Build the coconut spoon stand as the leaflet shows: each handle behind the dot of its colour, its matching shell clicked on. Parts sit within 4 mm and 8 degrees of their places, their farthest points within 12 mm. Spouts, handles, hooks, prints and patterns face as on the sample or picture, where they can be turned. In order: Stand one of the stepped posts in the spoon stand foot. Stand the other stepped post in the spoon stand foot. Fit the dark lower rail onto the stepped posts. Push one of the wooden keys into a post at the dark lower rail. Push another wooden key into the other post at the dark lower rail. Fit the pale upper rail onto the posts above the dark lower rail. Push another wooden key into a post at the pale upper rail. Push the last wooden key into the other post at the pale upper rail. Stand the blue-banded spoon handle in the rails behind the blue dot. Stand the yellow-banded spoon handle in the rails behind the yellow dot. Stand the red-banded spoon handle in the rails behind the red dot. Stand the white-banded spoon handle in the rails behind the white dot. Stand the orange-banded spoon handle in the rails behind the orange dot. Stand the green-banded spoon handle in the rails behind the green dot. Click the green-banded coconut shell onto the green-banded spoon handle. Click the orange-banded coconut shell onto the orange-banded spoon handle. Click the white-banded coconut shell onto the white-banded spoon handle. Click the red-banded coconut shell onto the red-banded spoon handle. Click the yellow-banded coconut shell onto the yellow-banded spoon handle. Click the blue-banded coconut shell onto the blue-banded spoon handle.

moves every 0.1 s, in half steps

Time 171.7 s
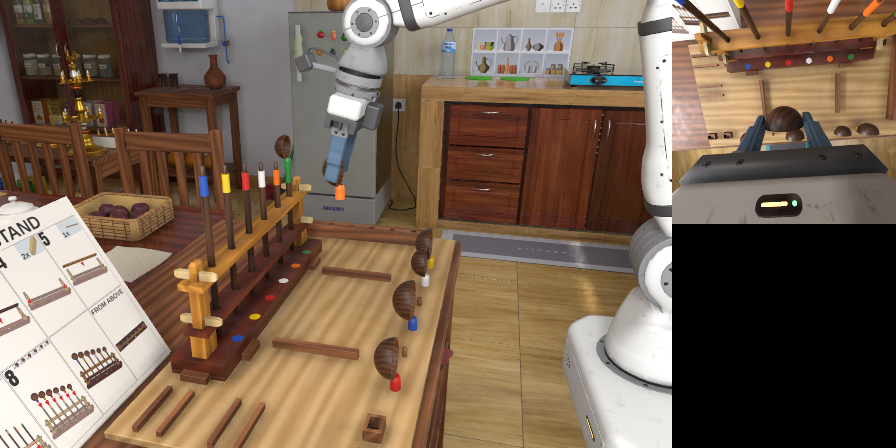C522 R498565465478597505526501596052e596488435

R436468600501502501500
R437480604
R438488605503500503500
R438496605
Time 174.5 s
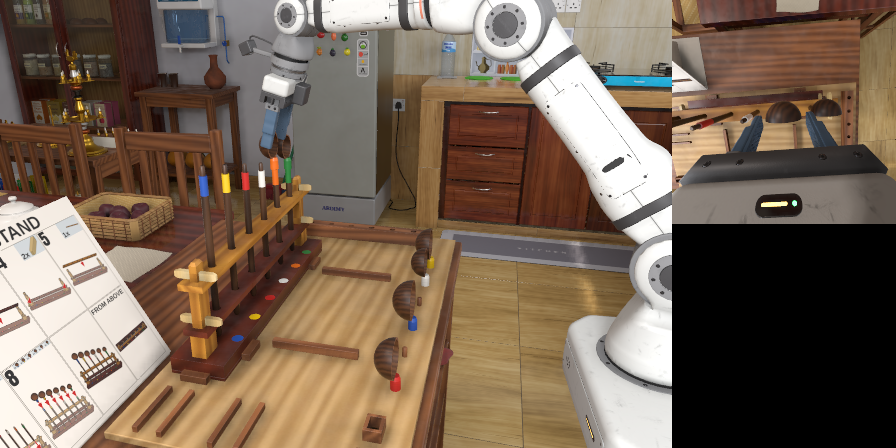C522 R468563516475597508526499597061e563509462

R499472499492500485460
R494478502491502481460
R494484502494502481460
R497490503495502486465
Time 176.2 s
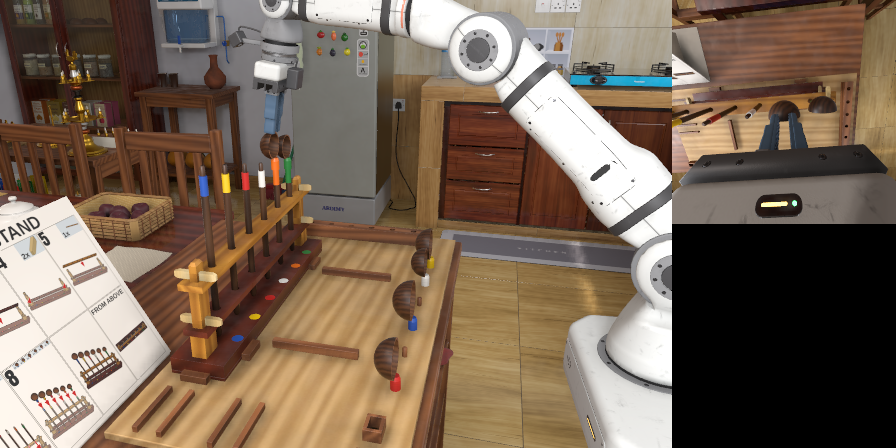C522 R468559516485599503527501596013e555517466

R496550504499498496500
R496554504
R491554505496500493500
hold
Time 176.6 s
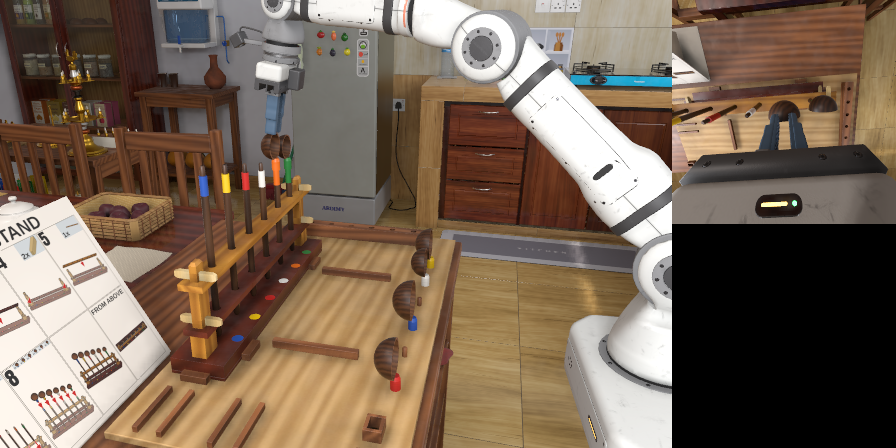C522 R468560516485599503527501596013e555517466

hold
hold
hold
R496540504499500496500
R499524501
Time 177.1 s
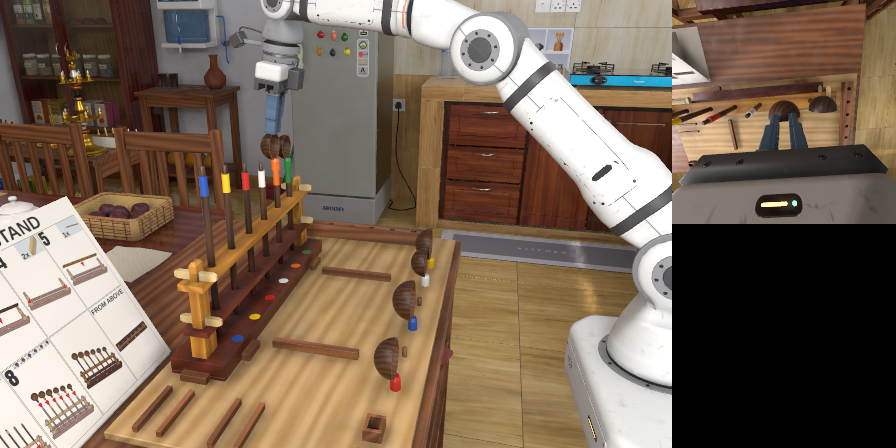C522 R468560516485599503527501596013e555517466

R500502500500500497500
R503484500
R513476499501500501500
R529482496501500501540
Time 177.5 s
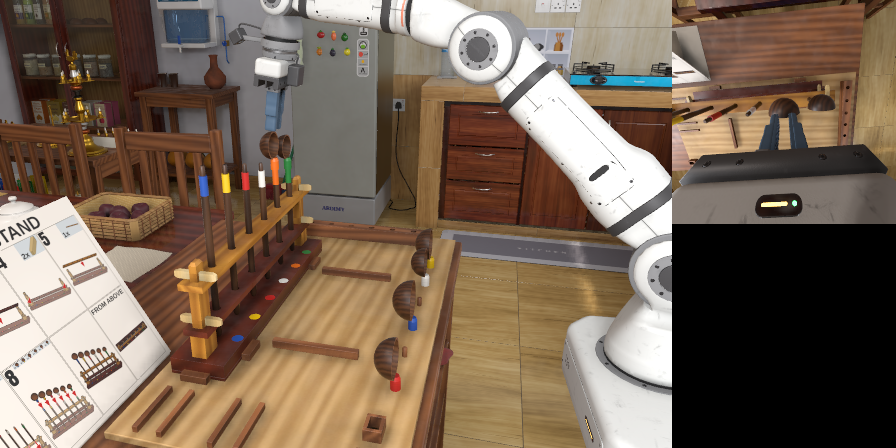C522 R469557516485599503527501596013e556516466

R550512493501500501540
R569540490504500502540
R584558487504500502540
R592562486504498502536
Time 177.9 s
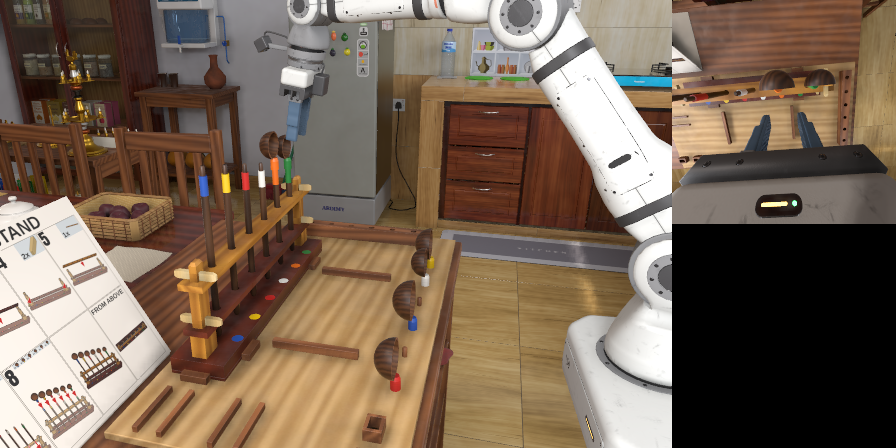C522 R481563514484599506527499596043e569503459

R590570487
R589572485503500500500
R590572484
R587572484503500500500
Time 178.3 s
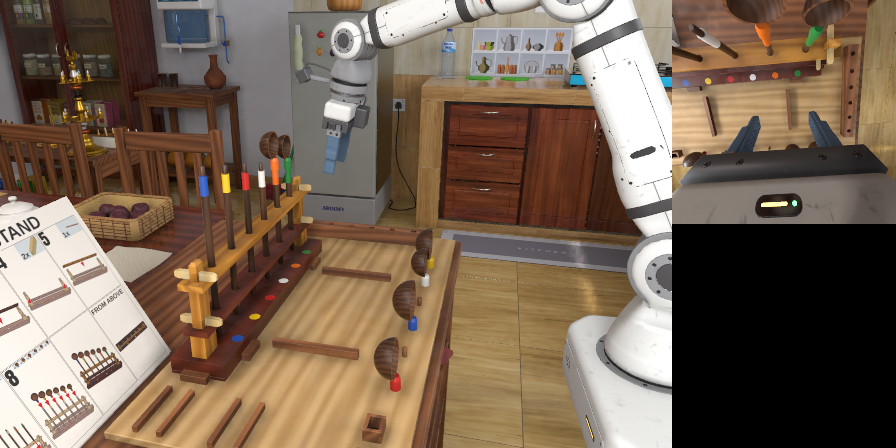C522 R497575512483598507527497596070e583495453

R587572484503500500500
R587572484503500500500
R586572482501500501500
R585574484501500501500
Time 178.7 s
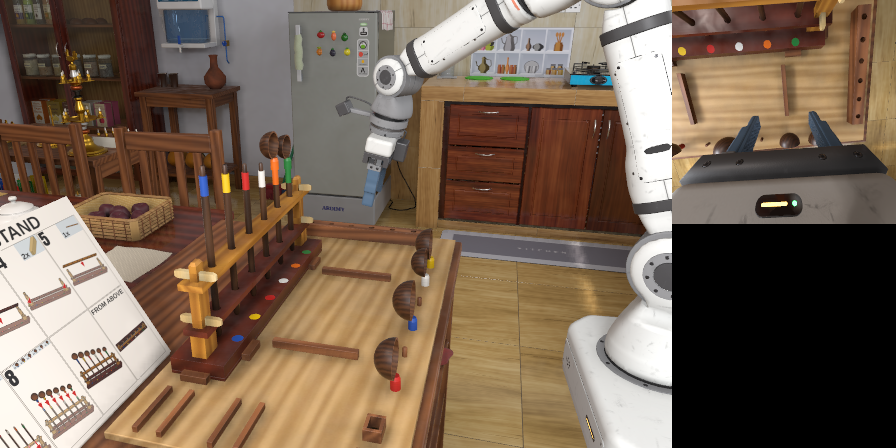C522 R517591508482598509527496596070e592491449

R585574484503500500500
R585572484503500500500
R582570484
R576566483501500501500
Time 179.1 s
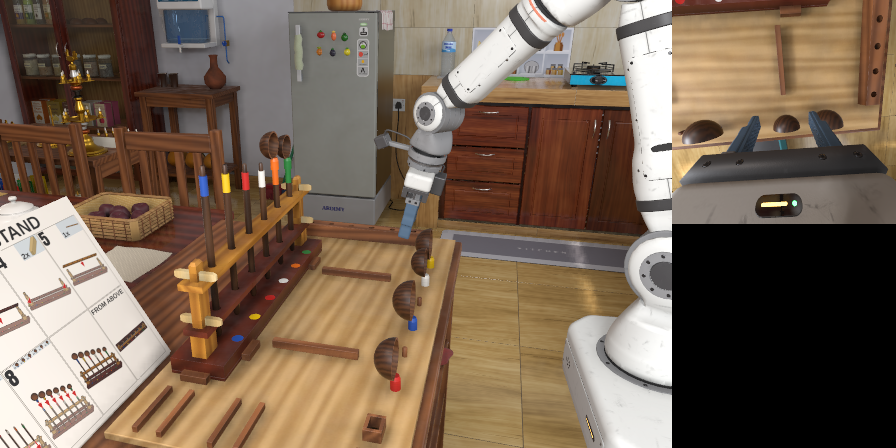C522 R534606505481598511527495596070e597489448

R557550489
R539530492
R517514498
hold
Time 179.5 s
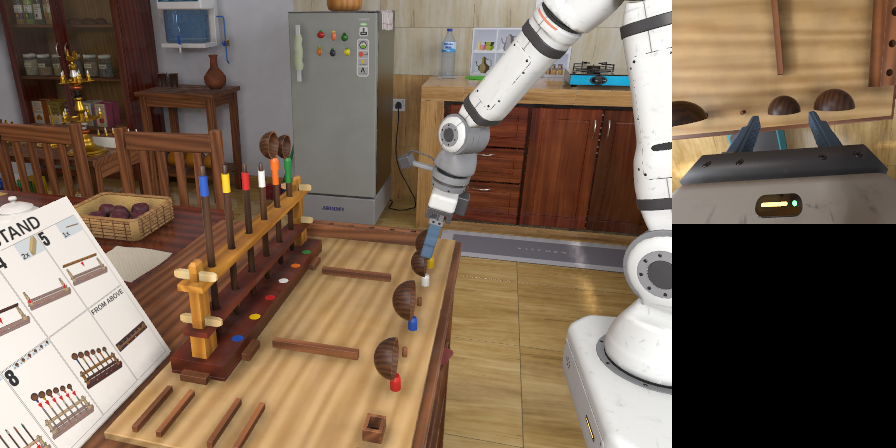C522 R543613504480597511527494596070e599489448

R500500500
hold
hold
R497512503506500498500
R494524502509500495500
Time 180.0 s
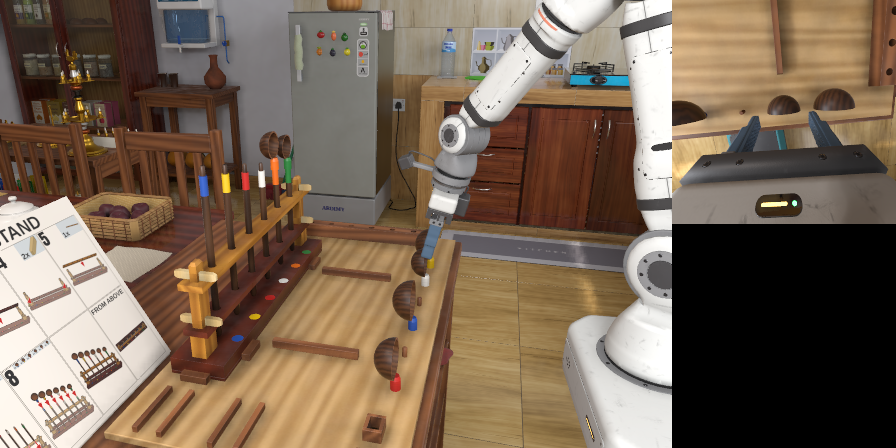C522 R543614504481597513527493596070e598489448

R491534502510500496500
R490538504509498498500
R493540507
R493536507501500499500
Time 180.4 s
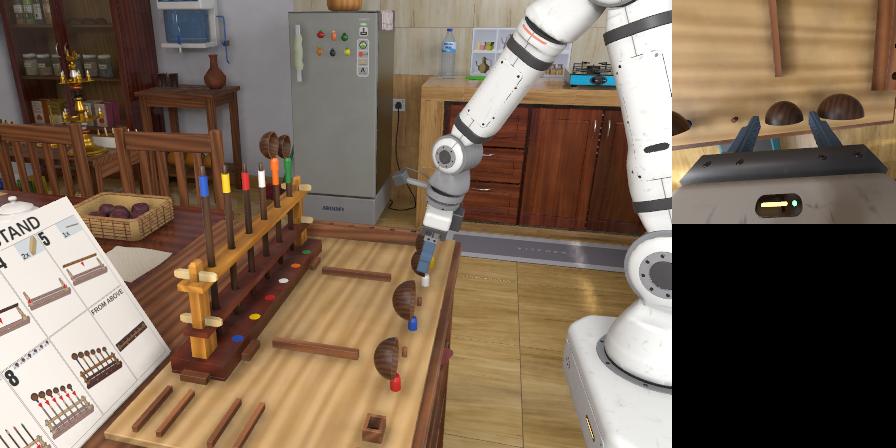C522 R541621504483597518526487596070e593491452

R496522504
hold
hold
R501498501500500500460
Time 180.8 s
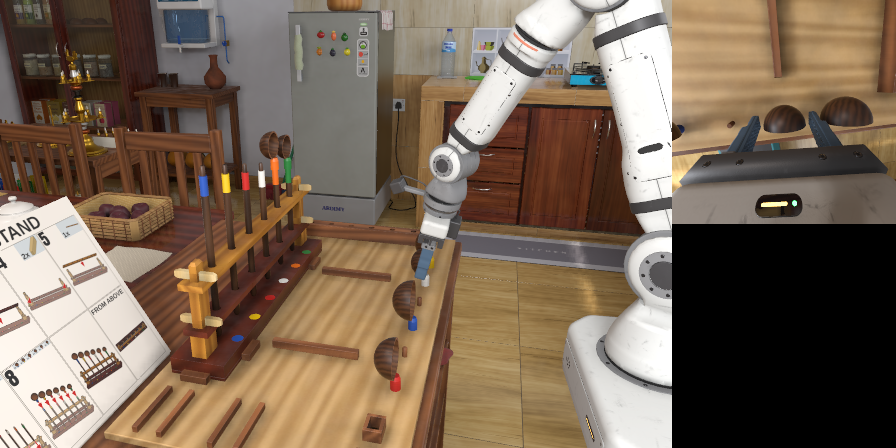C522 R541625505483597518526487596070e591492454

R501500501500500500460
R500500500500500500460
R500500500500500500460
R500500500500500500490
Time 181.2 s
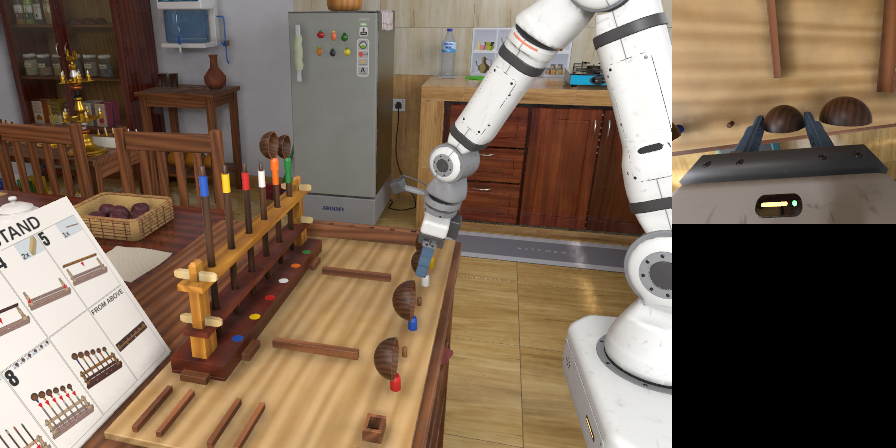C522 R541625505483597518526486596056e591492454

R500500500500500500490
R500500500500500500490
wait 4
R500484500
R497468500
R487446498
R470434497
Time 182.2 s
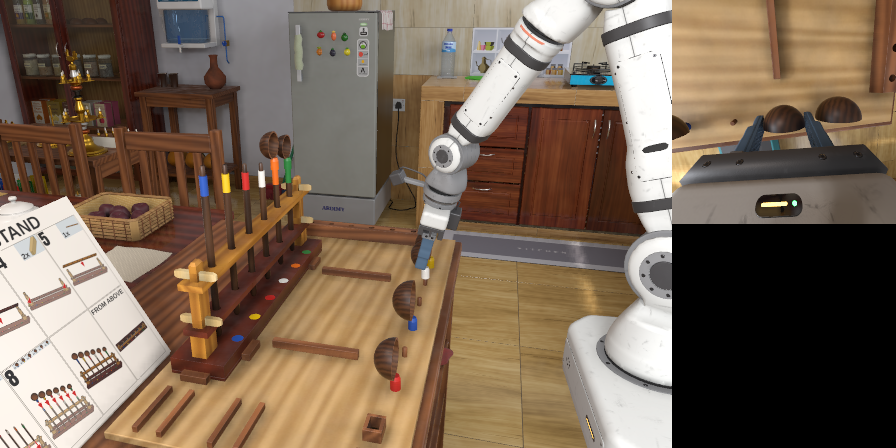C522 R540619505483597518526486596056e594491451

R448422495
R432418496
R421418495500500503500
R415420495
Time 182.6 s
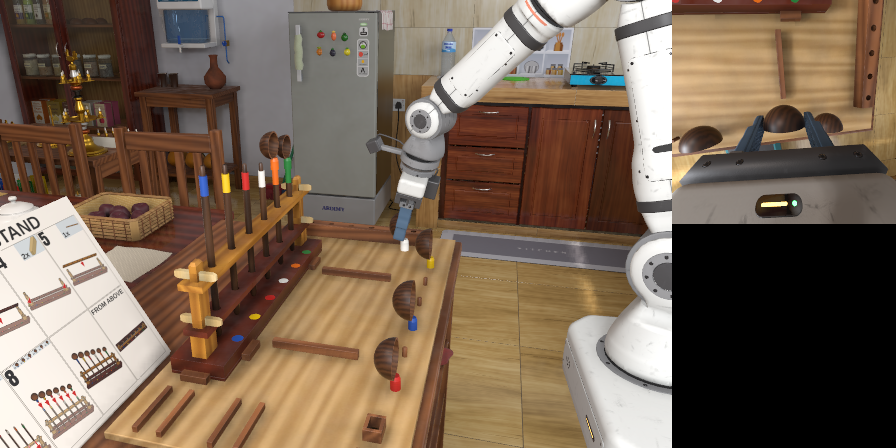C522 R527603504483597518526486596056e595489446

R417420494
R415420495501500501500
R417422496
R418422495500500503500
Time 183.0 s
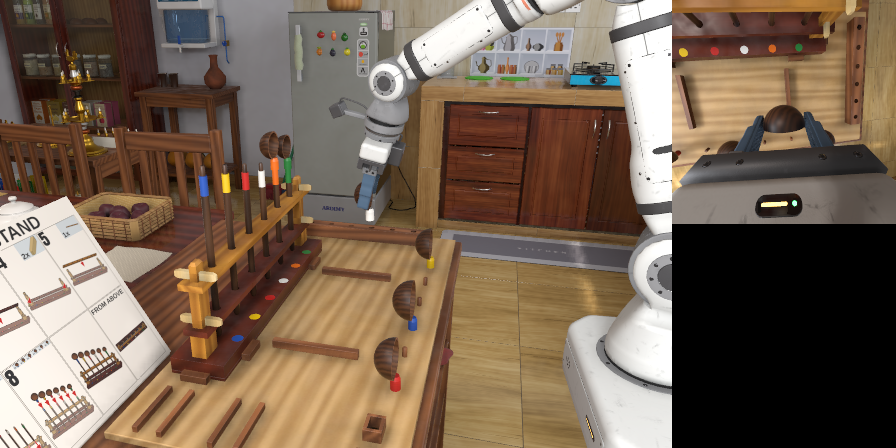C522 R512589503482597519526486595056e592490445

R415422495
R414422493
R412426495501500501500
R411428493
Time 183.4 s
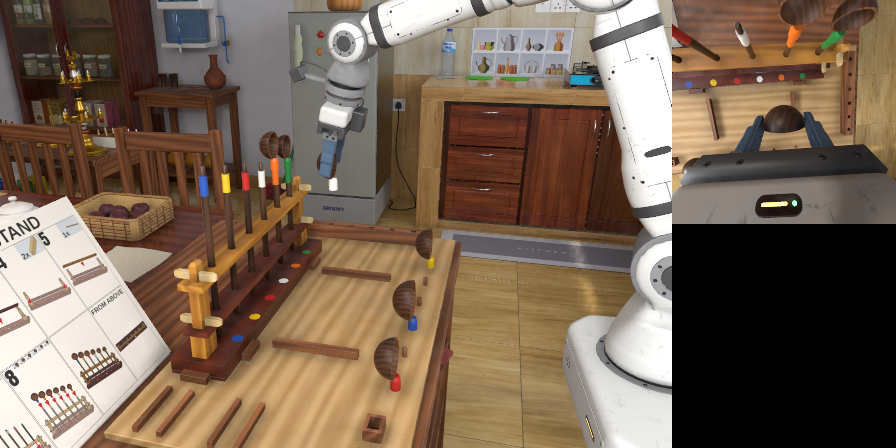C522 R493571501482596519526487595056e584493446

R410430495
R407434494500498503500
R404446494
R407458494501500504500
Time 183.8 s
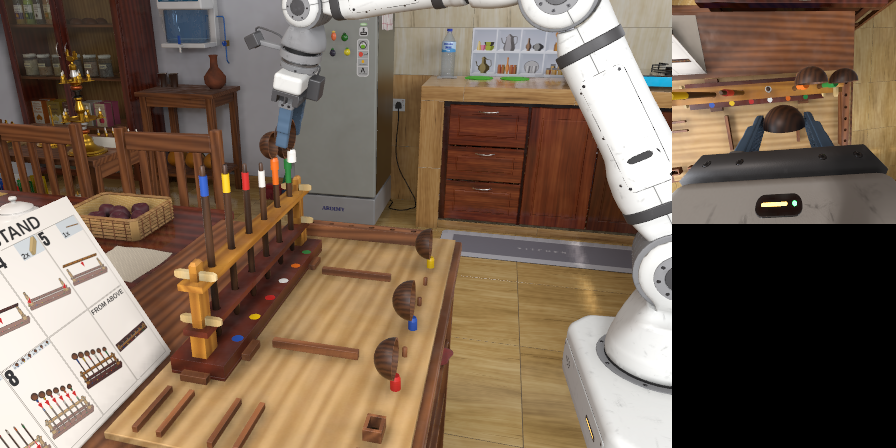C522 R476559500481596519526487596056e571499449

R427476496
R451490498
R477496499
hold
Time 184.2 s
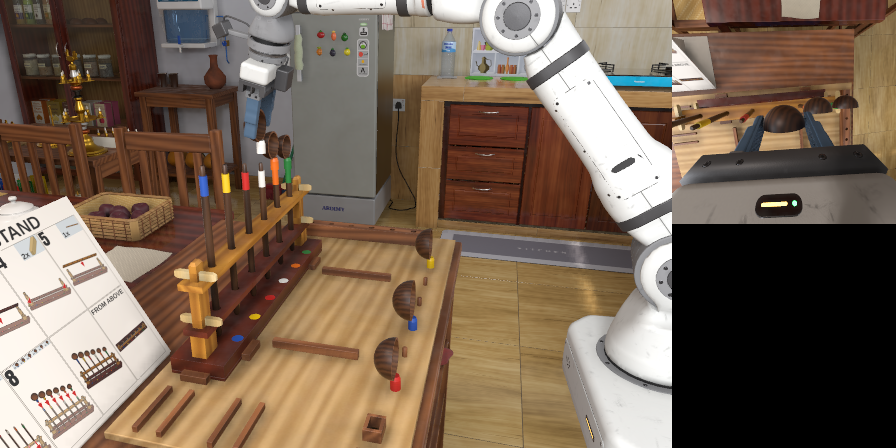C522 R463555499479596519526487596056e561506452

R500500500
hold
hold
hold
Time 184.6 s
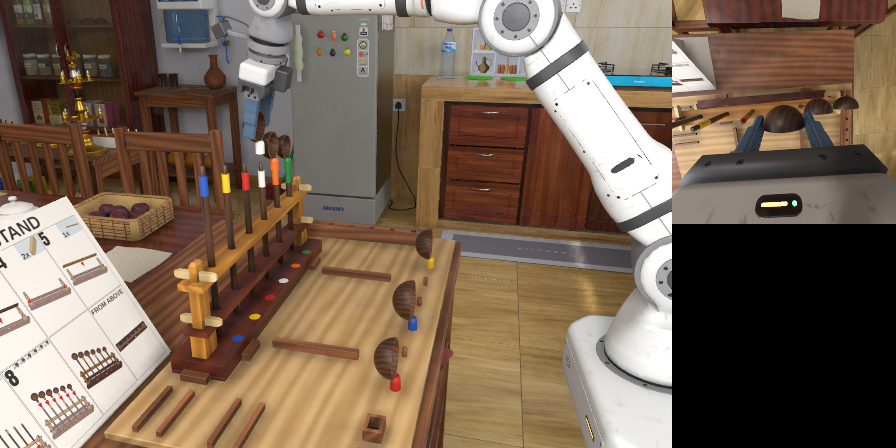C522 R463555499479596519526487596056e561506452

R500510500503498500500
R500522500504498502500
R500528500
R500526500501500501500
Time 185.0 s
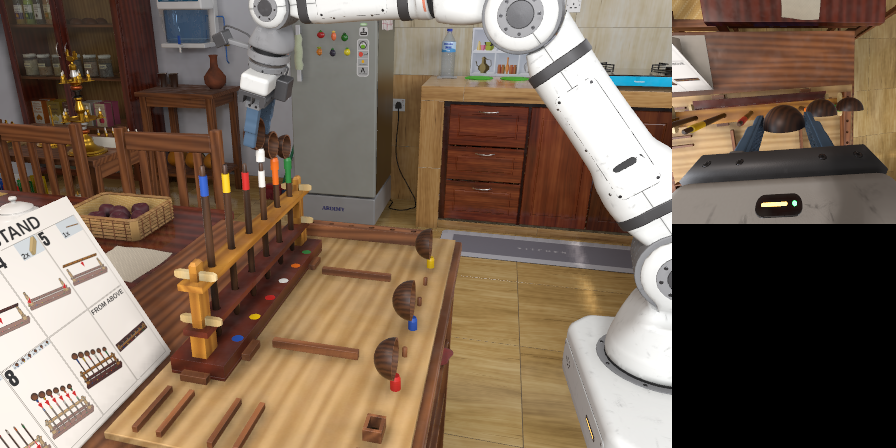C522 R463559499478595521526485596056e562505451

R501524501
R500522500501500501510
R503512500500500500509
R501504499
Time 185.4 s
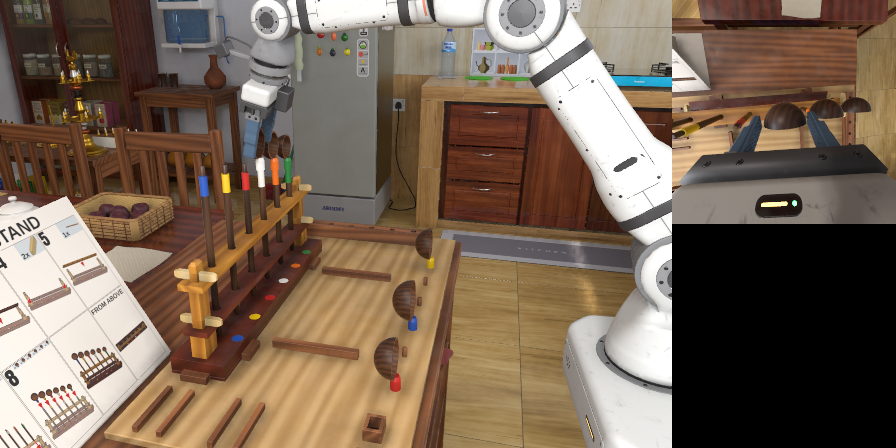C522 R463563499478595521526485595066e563505451

hold
R500498500
R503486497
R506474495
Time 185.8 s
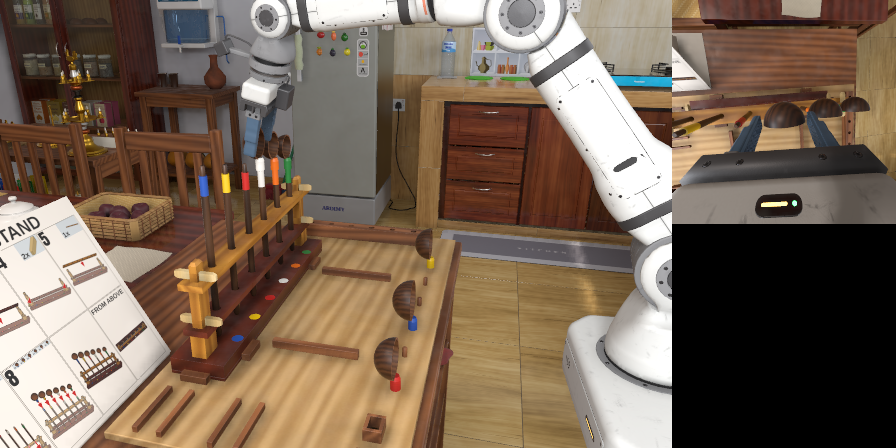C522 R463562499478595521526485595065e563505451

R507466493
R507466493496500498460
R503474497489500494460
R497482503482502489460
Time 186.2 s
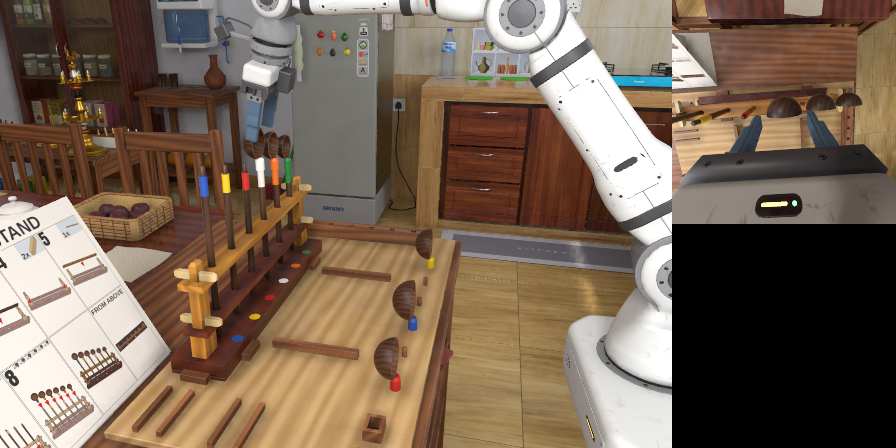C522 R464555498481597516525489596059e562505451

R493486507480502486500
R494486505480502486460
R497488503482502489500
R499492501488502492500
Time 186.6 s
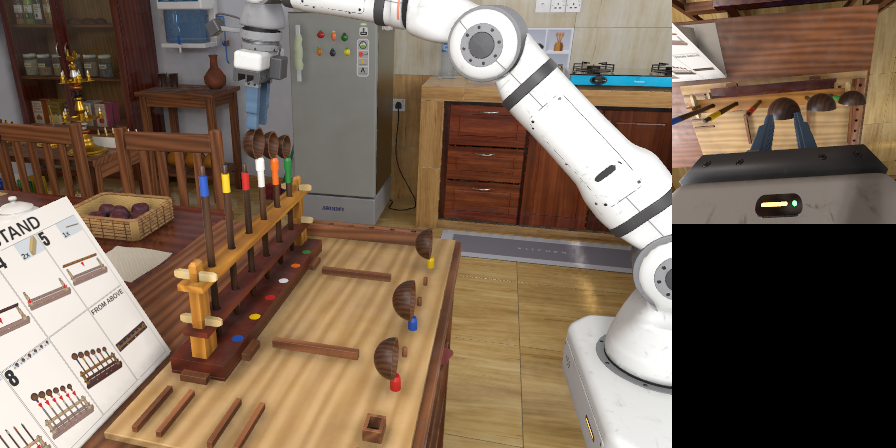C522 R463553499489599504526499597023e553515458

R499496501
hold
hold
hold
hold
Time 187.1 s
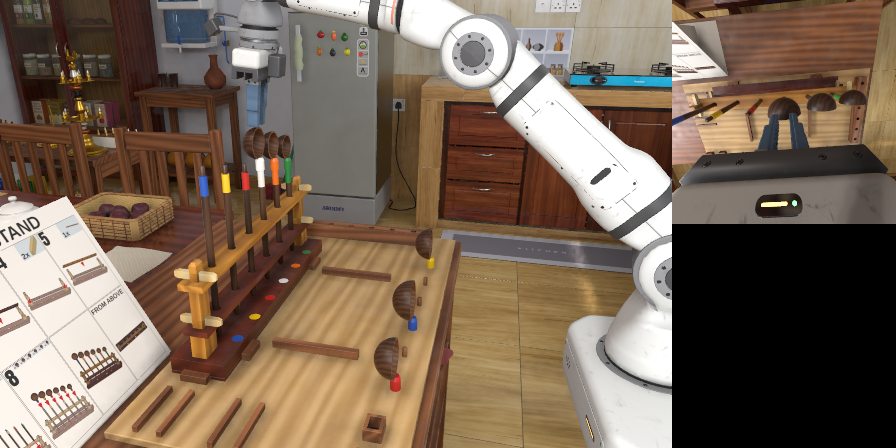C522 R463553499490600503526500596015e551517459

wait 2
R500512500497500500500
R500524500
R499532501497500497500
R497540500
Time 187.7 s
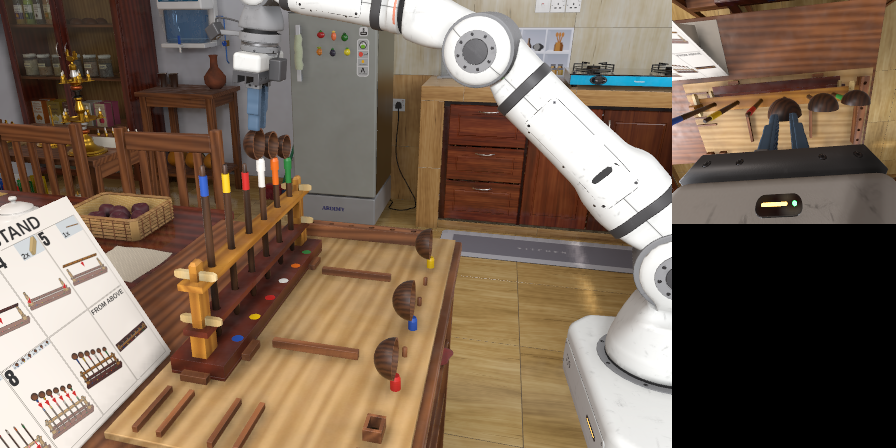C522 R463554499490600501526501596015e551517459

R493548501498500494500
R493554504
hold
R490554504
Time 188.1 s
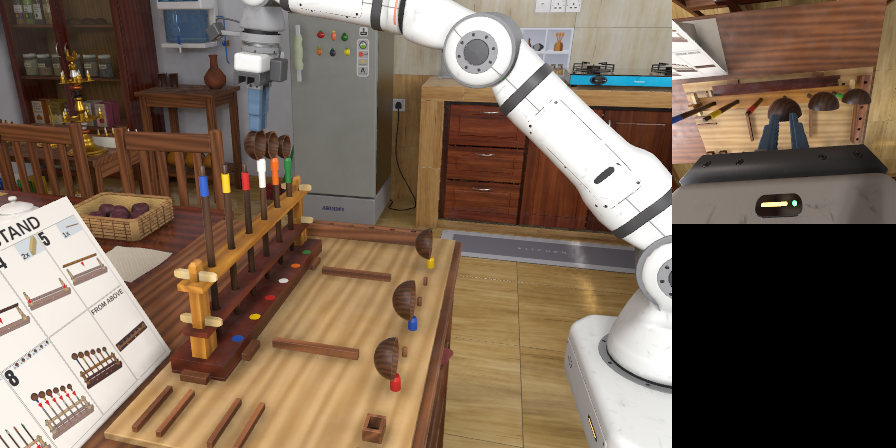C522 R463554499490600502526501596015e551517459

R490554504
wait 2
R493538504497500497500
R496522501
R499500501499500499500
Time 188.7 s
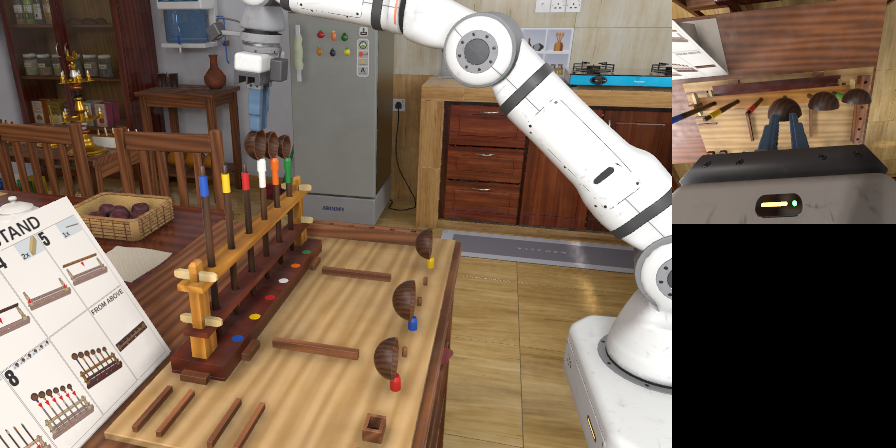C522 R464554499491600501526501596015e551517459

R502480496500500500500
R511474485501500501500
R525482467504500502540
R539512444504500502540
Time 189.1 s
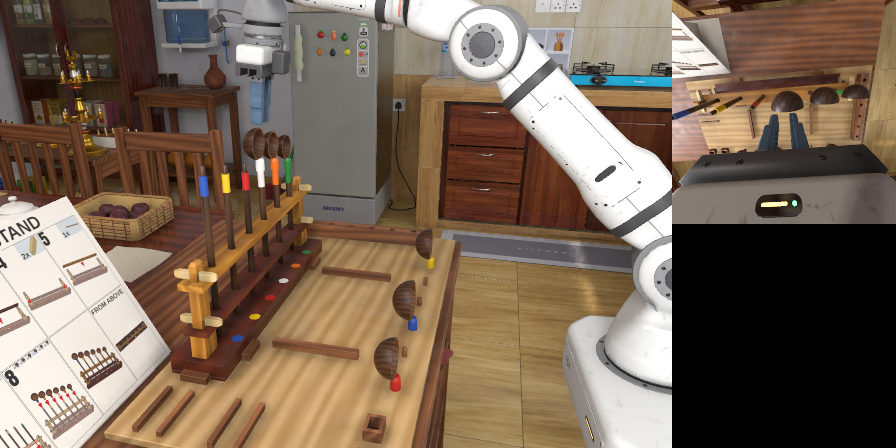C522 R465551496490600502526500596015e554513457

R553538427507500502540
R560552417507500502540
R563558415507498502540
R559564416506498500540
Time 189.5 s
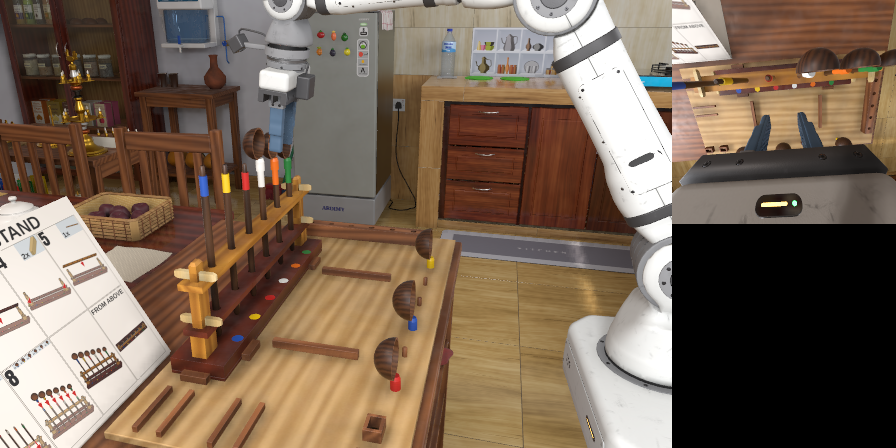C522 R476560480489599507526496596043e572498444

R559566419506500500500
R559566419506500500500
R557568420506500500500
R557568420507500502500
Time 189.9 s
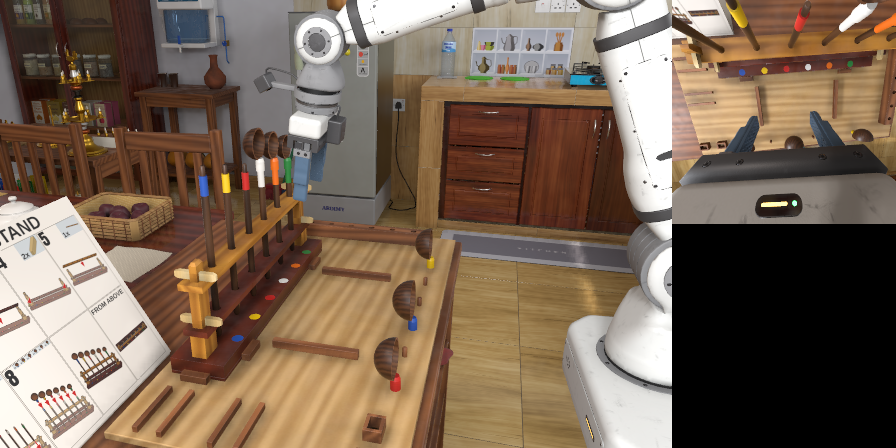C522 R487572466488599511526492596073e584491436

R557570420
R557570420504498502500
R556570421506498500500
R554570422507500502500
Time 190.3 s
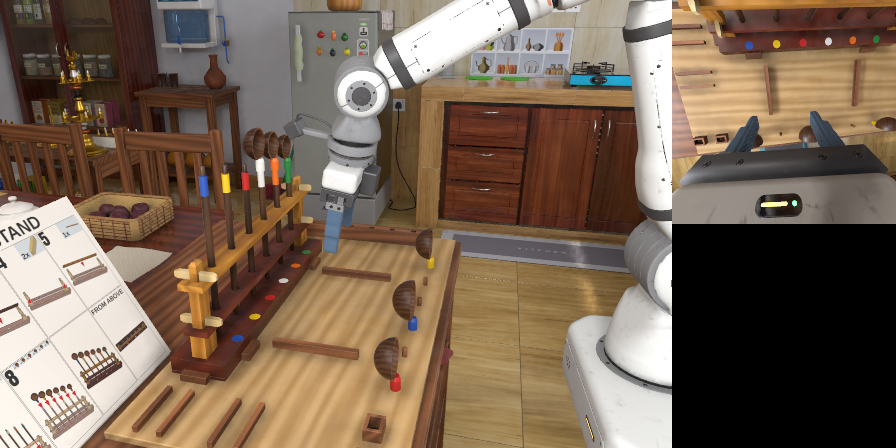C522 R500587448486598516526488596074e592488430

R554572422506500500500
R554572422504500502500
R554570422504498502500
R553568424504498502500
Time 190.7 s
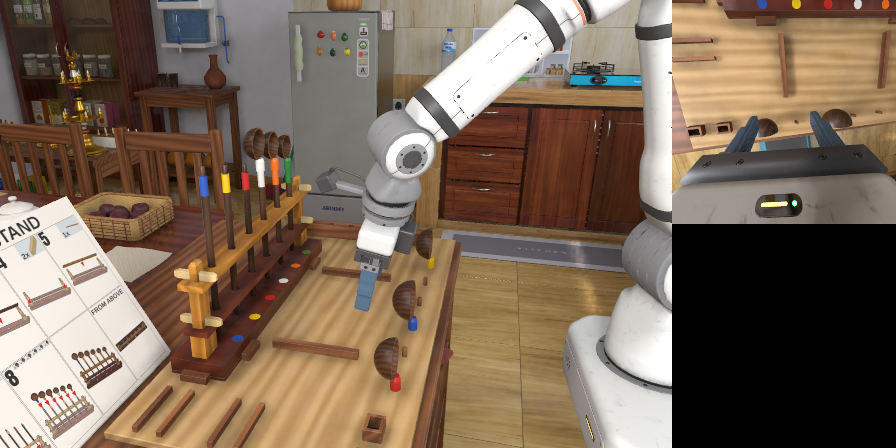C522 R510600434485597520526484595074e595488426

R550564429506500500500
R537550446
R526532463503500500500
R512514484
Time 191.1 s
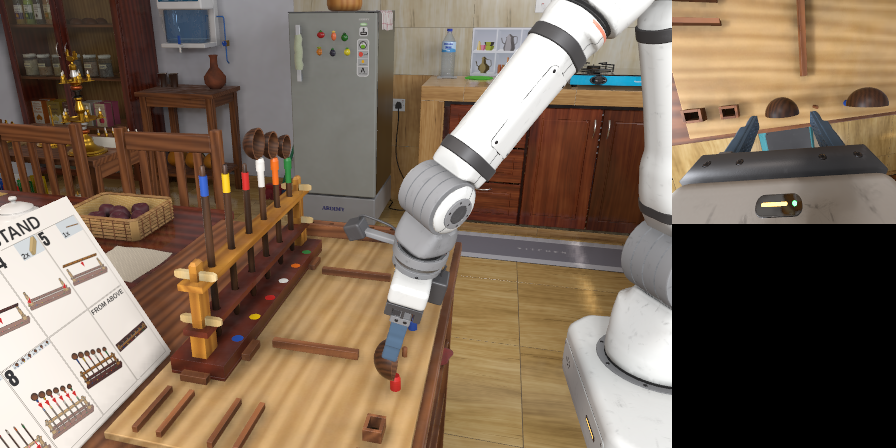C522 R519612420485596524526480595074e593488422

hold
R500500500
hold
hold
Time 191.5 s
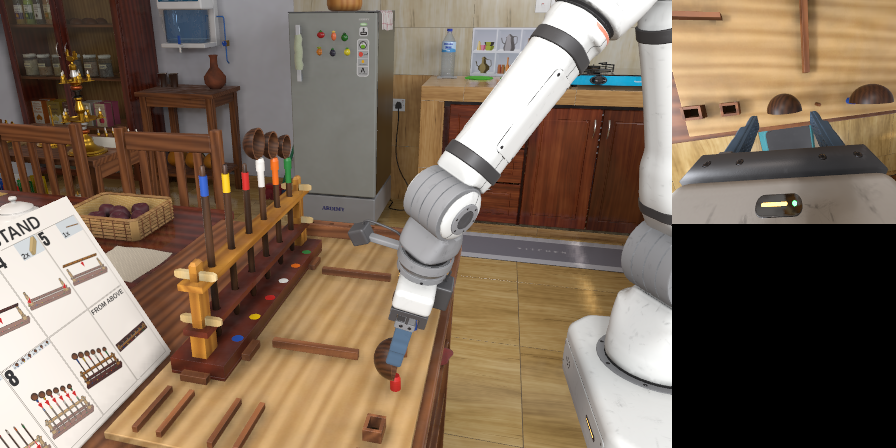C522 R520613420485596524526480595074e593488422

R497512503501500499500
R495526507504500499500
R492538509506500498500
R492542512507500499500
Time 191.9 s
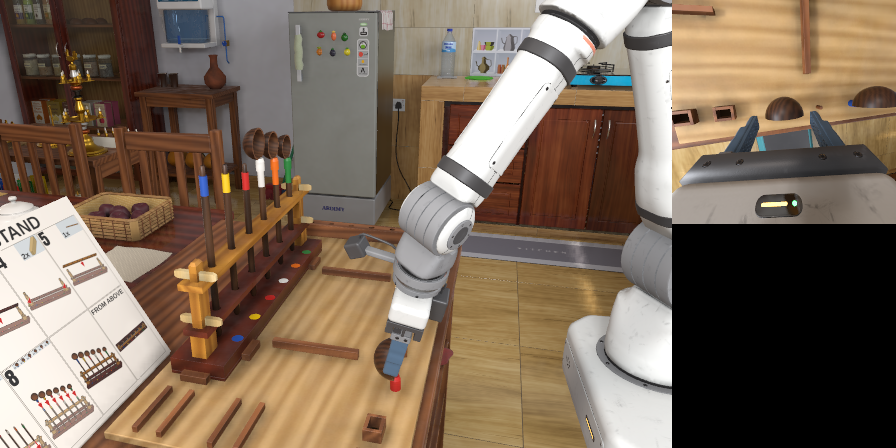C522 R519618421486595527526477594074e588490420

R492540512504500499500
R495534510
R497520505
hold
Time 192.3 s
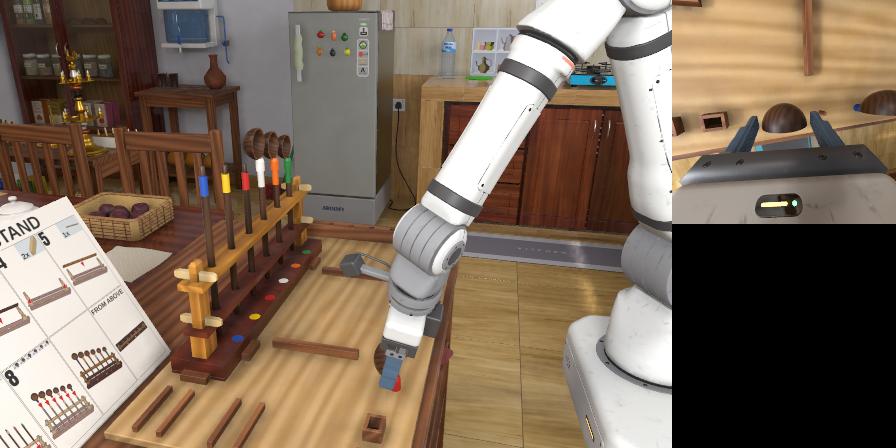C522 R518624423486595528525476594074e581492419

hold
R500498500500500500460
R500498500500500500460
R500500500500500500460
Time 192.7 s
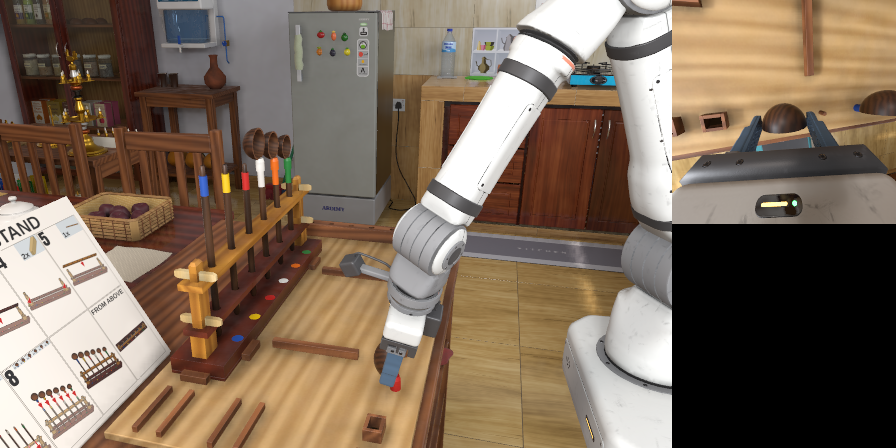C522 R518624423486595528526476594060e581492419

R500500500500500500460
R500500500500500500490
R500500500500500500490
R500500500500500500490
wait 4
R500486500
R499470501
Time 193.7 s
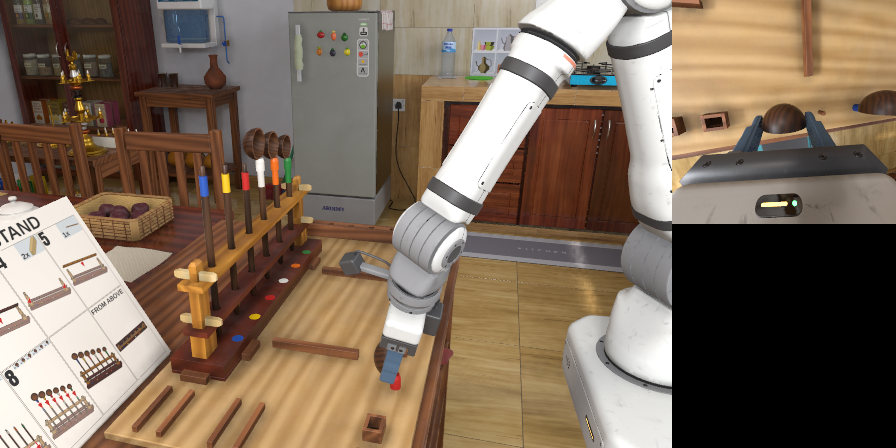C522 R518622423486595528525476594059e581492419

R492448509
R485432522
R471420537501500501500
R460416549
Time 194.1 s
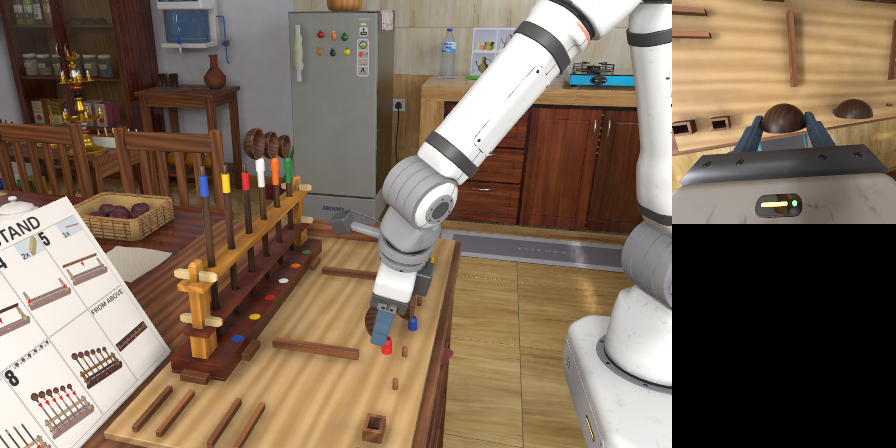C522 R515610427486595528525476594059e590489423

R454416557
R451416559
R451416559501500501500
R451416559
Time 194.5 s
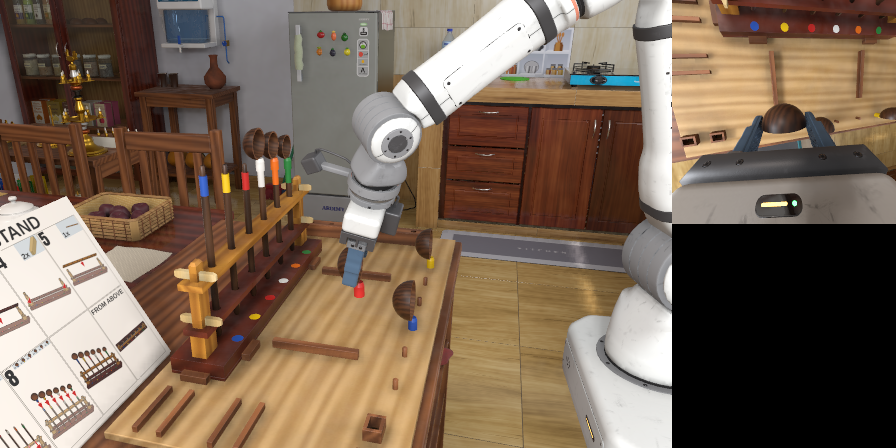C522 R504591440485595528525476594059e594488426

R451416559501500501500
R450416561501500501500
R450418561
R448420562501500501500
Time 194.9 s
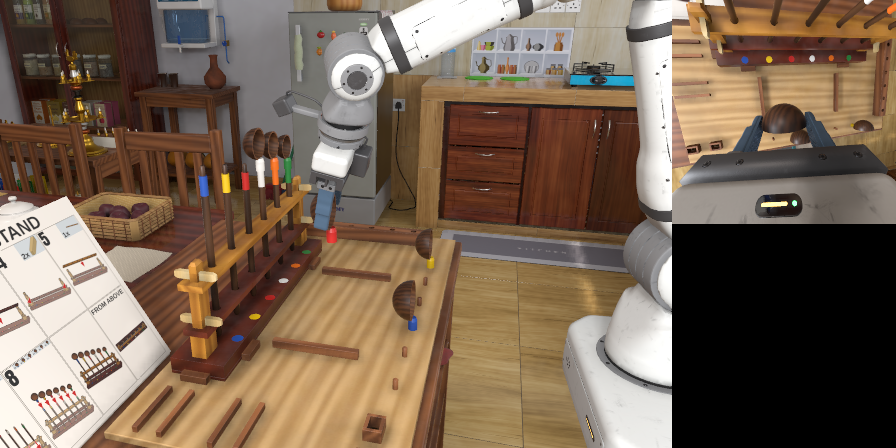C522 R493575452484595528525476594059e592488429

R445424562
R442426562501500501500
R438430563
R434434564500500503500
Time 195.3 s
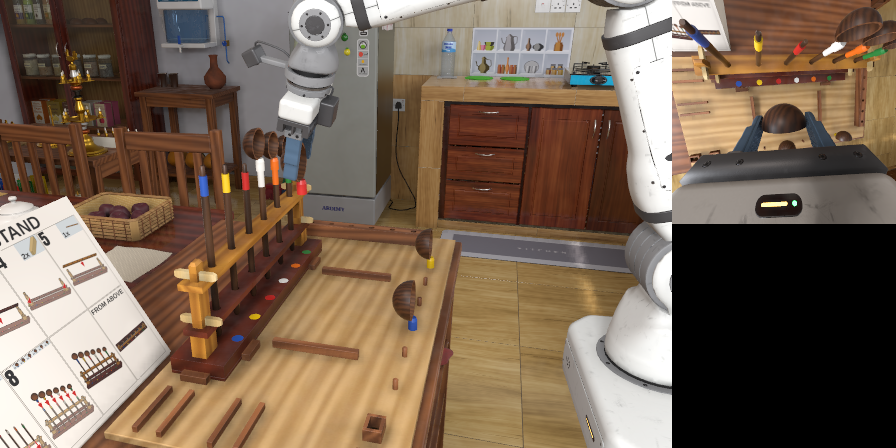C522 R481560464484595528525477594059e585491433

R427444565
R422452566
R420464563503500503500
R423476558
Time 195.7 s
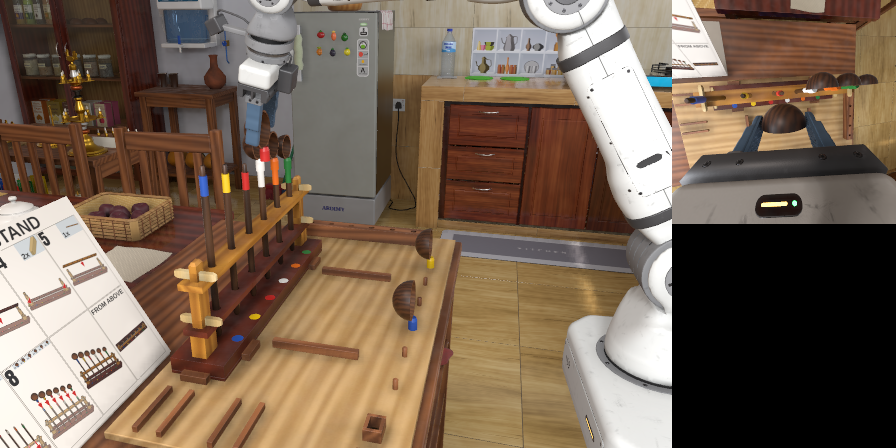C522 R468552476483595528526477594059e570498439

R438488542
R457496527
R481498512
hold
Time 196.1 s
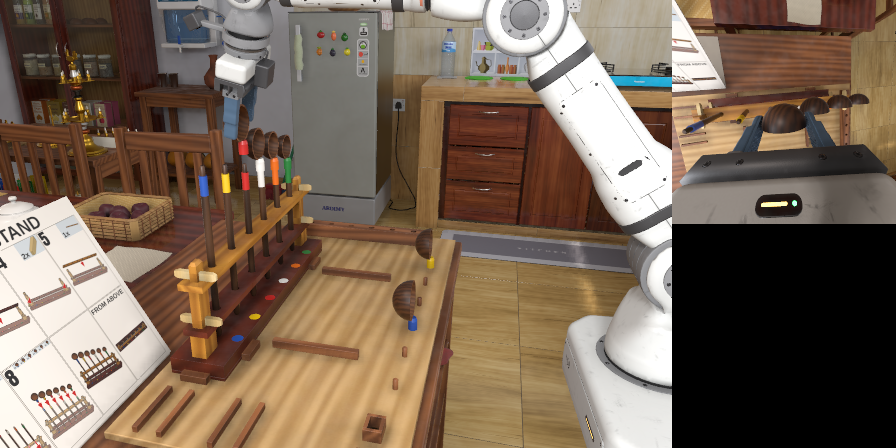C522 R458550482482594528526477594059e559505443

hold
R500500500
hold
R500506500
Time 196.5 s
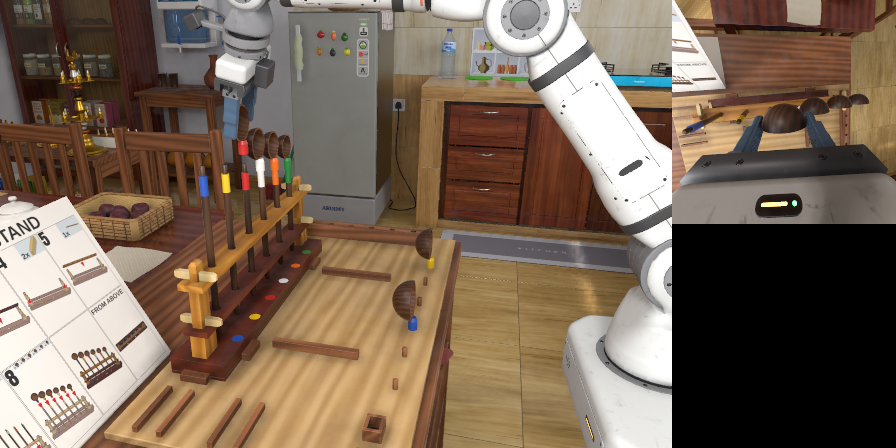C522 R458550482482594528526477594059e559505443

R500518500501500501500
R500526500
R500526500503500500500
R500524500
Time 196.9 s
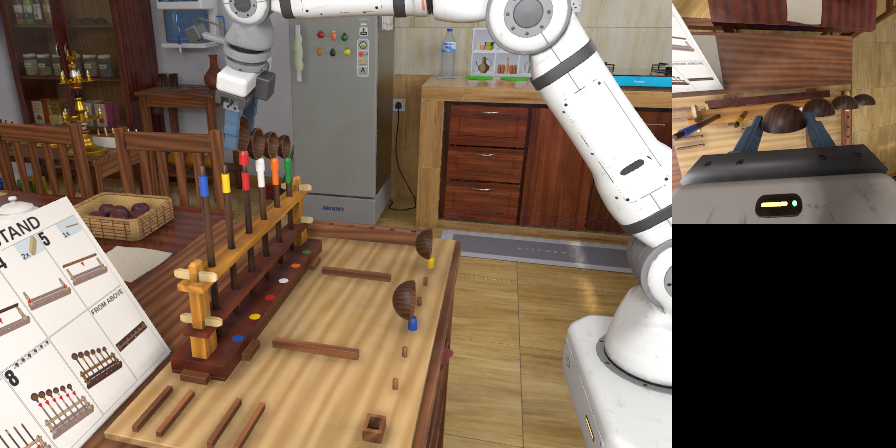C522 R458555482481594529526476594059e560504442

R499522501
R500518503500500500510
R500508503
hold
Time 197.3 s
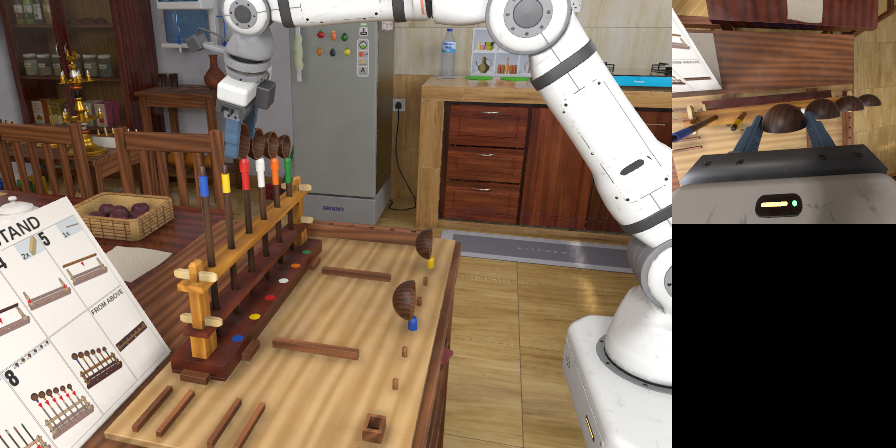C522 R458558483481594530526475593063e560504442

hold
hold
hold
R503492497
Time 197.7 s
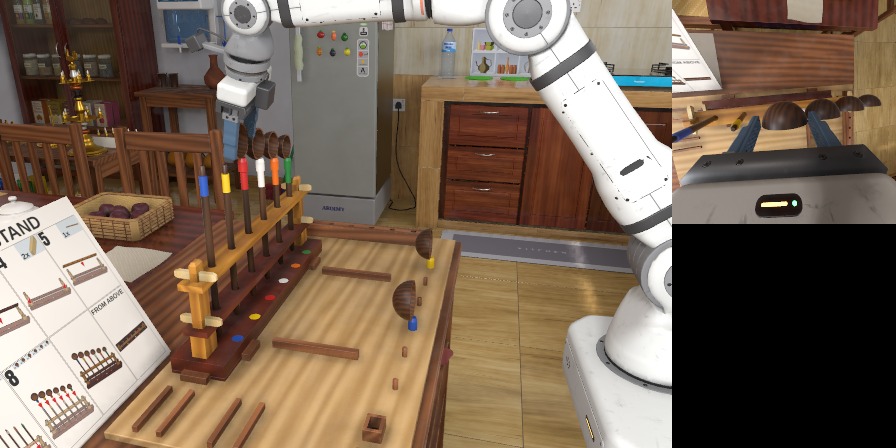C522 R458558483481594530526475593069e560505442

R505478493
R506466489497500500500
R506464489494500500500
R503470495489500499460
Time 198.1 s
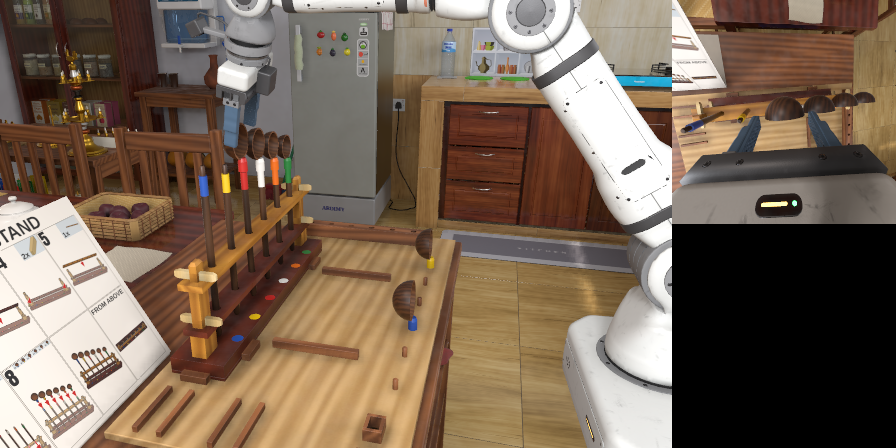C522 R459552481482594527526478594069e561504442

R500478503482502497460
R498484507475502496460
R497488508472500495460
R497488505475500496460
